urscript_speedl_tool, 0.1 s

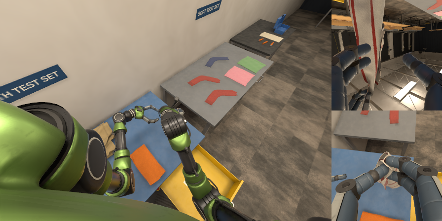R 62 551 381, 41 69 60, 83 -1 -56, 0, tips 0 -5 142, 12 7 145, -12 4 143. L -62 708 458, 96 29 1, 3 -15 99, 50, tips 0 34 146, 12 -33 147, -12 -33 147. Base. Head 20 55. Camera 1823, 0 82 57, 100 0 0

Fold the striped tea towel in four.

speedl(in_tool([0.000, 0.000, 0.000, 0.00, 0.00, 0.00]), a=5) # right
rq_move(255) # right
set_thumb([0.000, 0.000, 0.000]) # right
set_index([0.000, 0.000, 0.000]) # right
set_middle([0.000, 0.000, 0.000]) # right
speedl(in_tool([0.000, 0.000, 0.000, 0.00, 0.00, 0.00]), a=5) # left
rq_move(154) # left
set_thumb([0.000, 0.000, 0.000]) # left
set_index([0.000, 0.000, 0.000]) # left
set_middle([0.000, 0.000, 0.000]) # left
set_base([0.000, 0.000, 0.00])
set_head([0.00, 0.00])
